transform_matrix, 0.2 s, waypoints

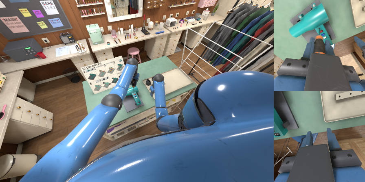R 440 -370 122, 0 0 -100, 0 -100 0, 42. L 563 -214 222, -1 0 -100, -65 -76 0, 30. Base. Camera 94 -29 860, 50 -23 -83, -42 -91 0
right matrix: 1.000 0.001 0.001 0.440 0.001 -1.000 -0.002 -0.370 0.001 0.002 -1.000 0.122; gripper: 0.042
left matrix: 0.758 -0.652 -0.008 0.563 -0.652 -0.758 0.001 -0.214 -0.007 0.004 -1.000 0.222; gripper: 0.030
base: 0.000 0.000 0.000

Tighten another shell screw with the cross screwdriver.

right matrix: 1.000 0.001 0.000 0.441 0.001 -1.000 -0.001 -0.370 0.000 0.001 -1.000 0.122
left matrix: 0.372 -0.928 -0.001 0.562 -0.928 -0.372 -0.004 -0.216 0.003 0.003 -1.000 0.220; gripper: 0.000
